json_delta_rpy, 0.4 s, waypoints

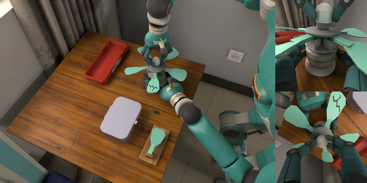R 474 -174 763, 1 1 -100, 93 38 1, 21, tips 0 -18 145, 12 19 146, -12 20 146. L 474 -169 678, 54 -83 -14, -84 -55 0, 69, tips 0 44 145, 12 -42 146, -12 -42 147. Base. Camera 460 447 1451, 9 -56 -82, -99 -9 -4

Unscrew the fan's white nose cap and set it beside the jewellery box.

{"right": {"position": {"x": 1.7, "y": -0.7, "z": 0.6}, "rotation": {"roll": -0.6, "pitch": -0.2, "yaw": 54.2}, "grip": 0.04, "thumb": {"thumb_x": 0.0, "thumb_y": 7.5, "thumb_z": -2.5}, "index": {"index_x": 0.0, "index_y": -4.9, "index_z": -1.1}, "middle": {"middle_x": 0.0, "middle_y": -7.2, "middle_z": -2.2}}, "left": {"position": {"x": -0.4, "y": 0.3, "z": -0.2}, "rotation": {"roll": 0.0, "pitch": -0.1, "yaw": -0.1}, "grip": 0.43, "thumb": {"thumb_x": 0.0, "thumb_y": -38.5, "thumb_z": -10.8}, "index": {"index_x": 0.0, "index_y": 31.7, "index_z": -6.8}, "middle": {"middle_x": 0.0, "middle_y": 32.6, "middle_z": -6.8}}, "base": {"forward": -0.1, "left": 0.0, "turn_left": 0.0}}
